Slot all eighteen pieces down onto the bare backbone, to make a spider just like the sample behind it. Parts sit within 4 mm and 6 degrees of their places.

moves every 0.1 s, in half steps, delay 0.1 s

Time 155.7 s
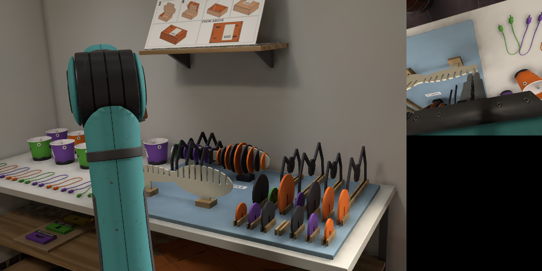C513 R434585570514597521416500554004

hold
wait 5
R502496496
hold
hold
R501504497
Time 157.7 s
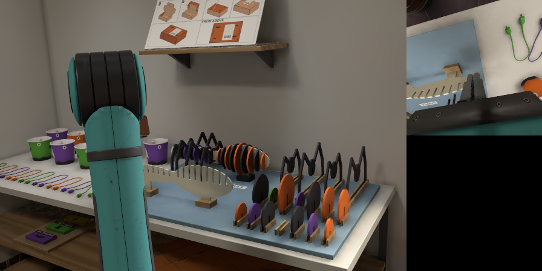C513 R435598570513597521416500554004

R501506497
hold
hold
hold
R499498498500500500514
hold
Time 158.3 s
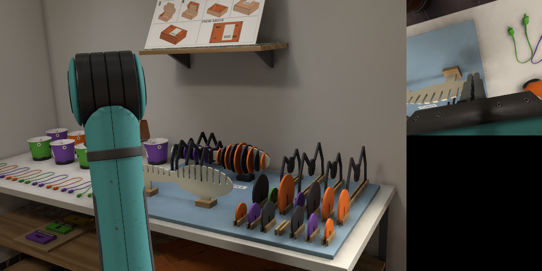C513 R435601570513597521416500554004

hold
R501496497
R501488497
R501472497
R501446497
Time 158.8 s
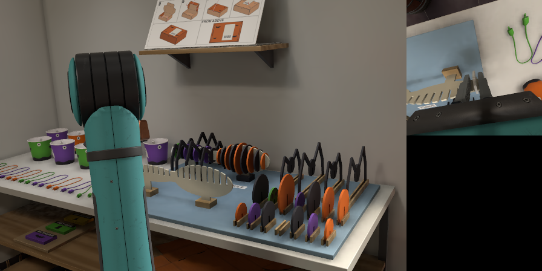C513 R434601570514597521416500554018

R501414497
R512394492
R527388487
R555400475
R585420462
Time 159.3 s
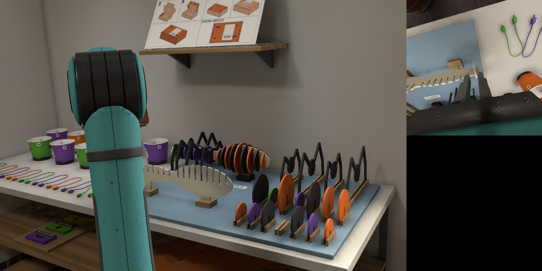C513 R436587569514597521416500554018

R612442451
R629460444
R637474442502500499500
R638486440
R638492440
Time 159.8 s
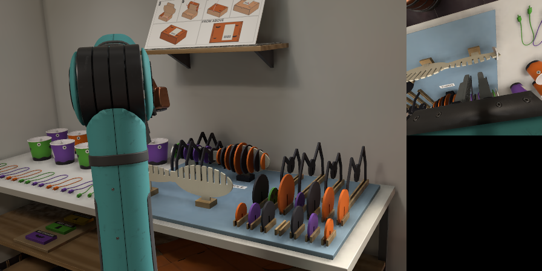C513 R455575560513597521416500554018

R639496438
R640498439
R640498439
R640500439
R638500440
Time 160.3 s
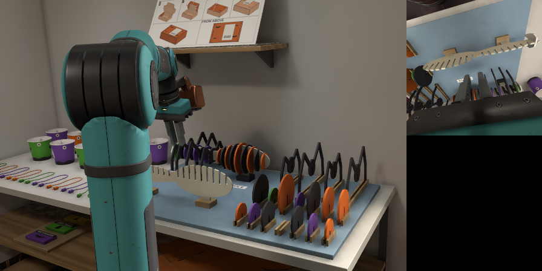C513 R481575547513597521416499554018

R637502439
R640504439501500497500
R639510438
R638516440
R636526440
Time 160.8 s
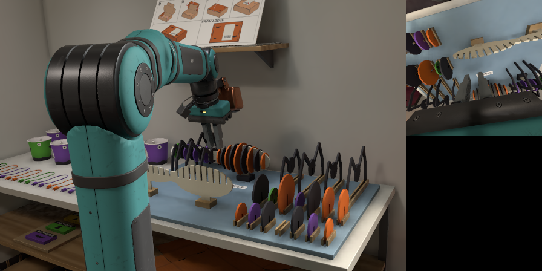C513 R508576534513597522416500554018

R632536442
R621548447
R607562455
R582572464
R558580475
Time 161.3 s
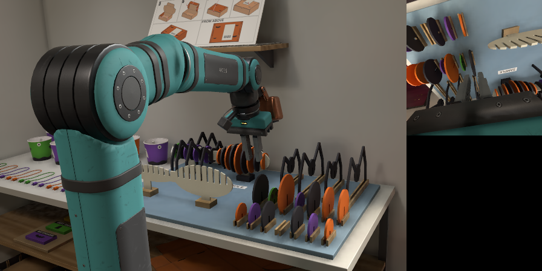C513 R530582523514597522416500554018

R535576484
R518562490
R506542494
hold
R501508497
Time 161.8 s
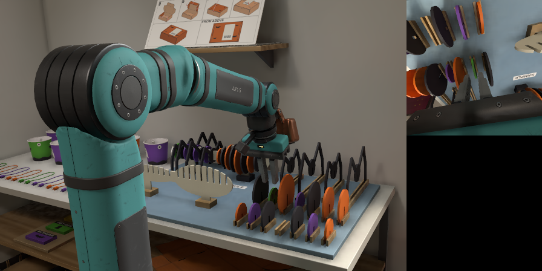C513 R539596519514597522416500554018

R500502500502500499500
hold
R499498498
hold
hold
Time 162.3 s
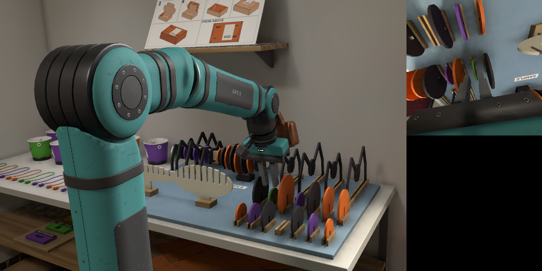C513 R540598519515596522416500554018

hold
hold
R498498501
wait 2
R499508498
R499520498
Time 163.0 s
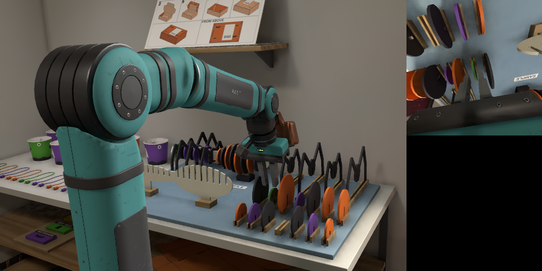C513 R539598519515596522416500554018

R499544498
R499558498
R499556498
R499542498
R499522498
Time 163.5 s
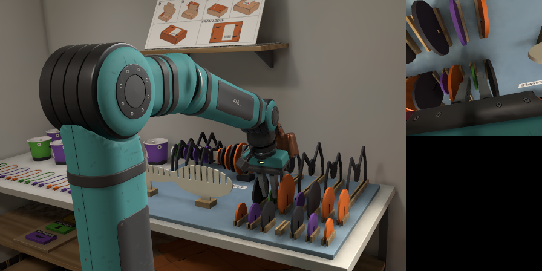C513 R539607519515596522416500554018

hold
hold
hold
R501498497500500500482
hold
hold
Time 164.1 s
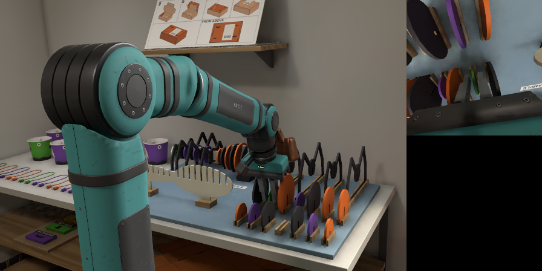C513 R539609519515596522416500554014

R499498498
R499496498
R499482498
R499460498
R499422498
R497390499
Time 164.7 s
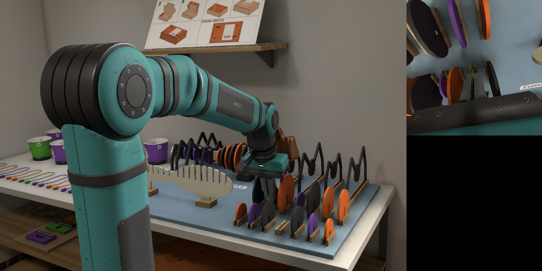C513 R539608519515596522416500554004

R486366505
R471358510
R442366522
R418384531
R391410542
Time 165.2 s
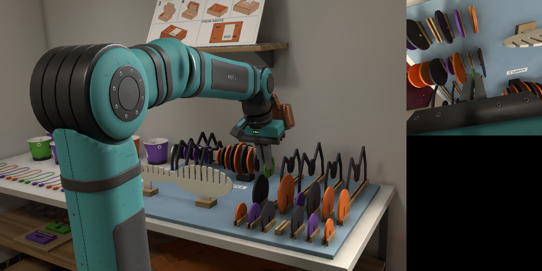C513 R537587520515596522416500554005

R374434549
R364458553
R358476555
R357492556
R355502557
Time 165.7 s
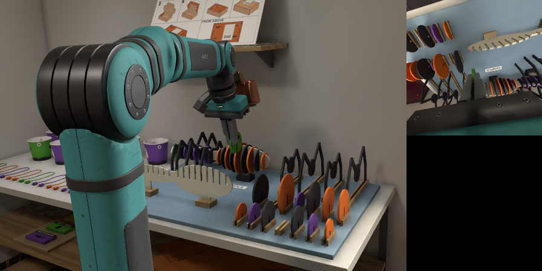C513 R514571531515596522416501554004

R354510555
R355516557
R355520557
R357522556
R357524556
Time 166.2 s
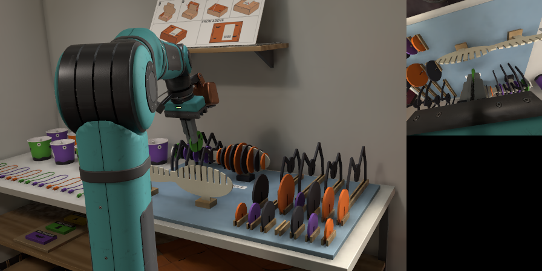C513 R487573544515596522416501554004

R357524556
R357522556
R358522555
R363522554
R371520548
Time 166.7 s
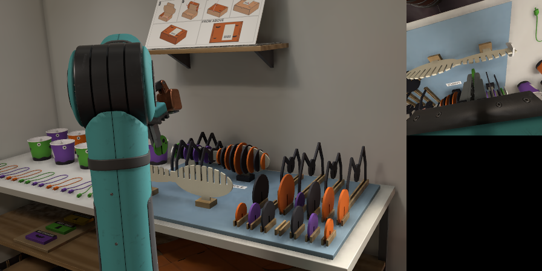C513 R462577556515596522416501554004

R393522541
R419522530
R452522518
R474524508
R491520501
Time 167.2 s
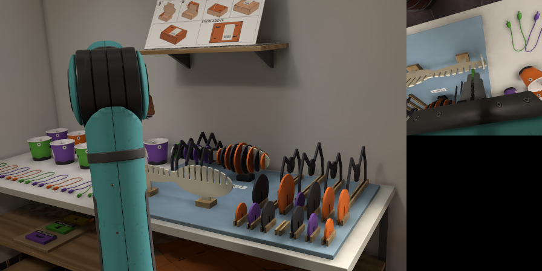C513 R440582567515596522416501554004

R499514498
R501506497
hold
R501498497
hold
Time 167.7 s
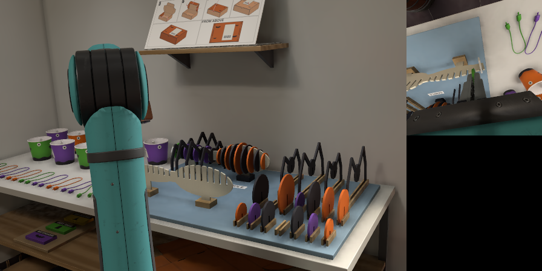C513 R439586567515596522416500554004

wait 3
R502496496
hold
hold
R502504496
R501514497
R501524497501500502500
R501530497
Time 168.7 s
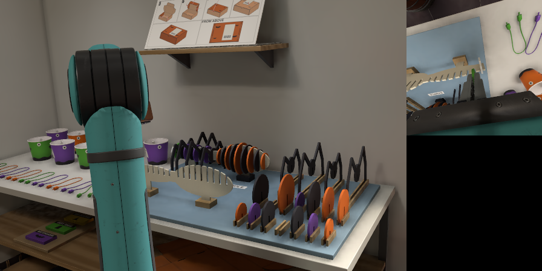C513 R439586567515596522416500554004

R501534497
R501536497
R501538497
R501538497
R501532497
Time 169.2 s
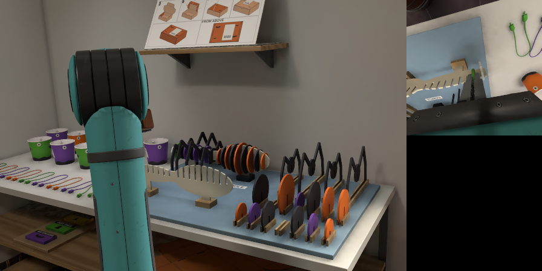C513 R439593567514596522416500554004

R501524497
R502516496
hold
hold
hold
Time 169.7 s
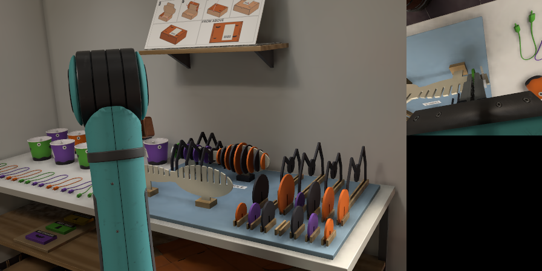C513 R439599567514596522416500554004

R503496498500500500510
R503496498500500500509
hold
R501498497
R501494497
R501480497
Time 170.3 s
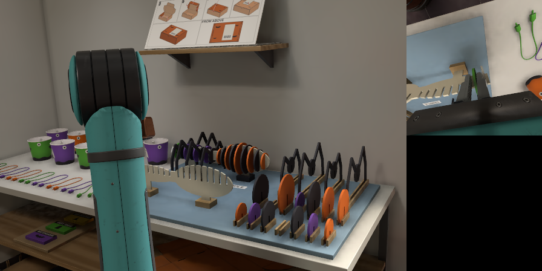C513 R439599567514596522416500554013

R501460497
R501430497
R505410497
R525408498
R554422498
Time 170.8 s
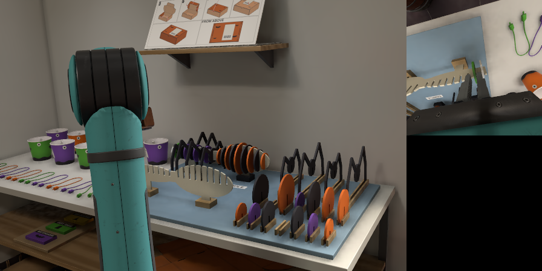C513 R439591567514596522416499554013

R593448498
R623468497
R646486498
R655496497
R659502496
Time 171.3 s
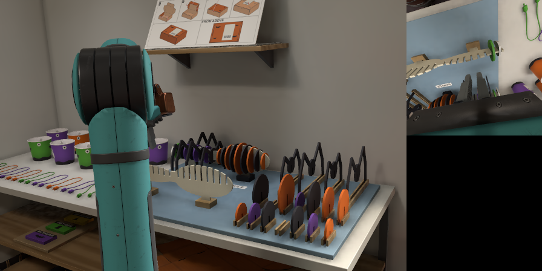C513 R459581566513597522416499554013

R659504496
R659504496
R659504496
R659504496
R659504496
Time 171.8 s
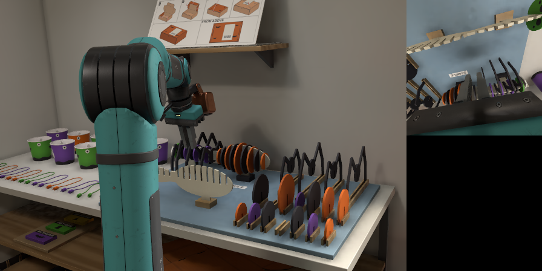C513 R490582564513597522416499554013

R659504496
R660504498
R660504498
R659504496
R659506496
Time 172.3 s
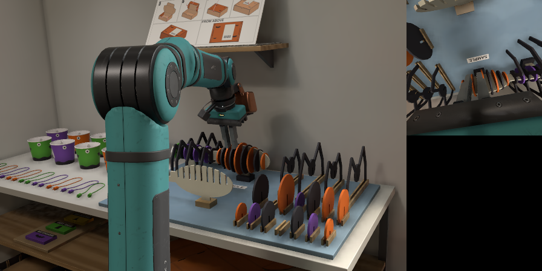C513 R520583562513597522416499554013

R659504496
R653504498
R645504496
R619508497
R590512497
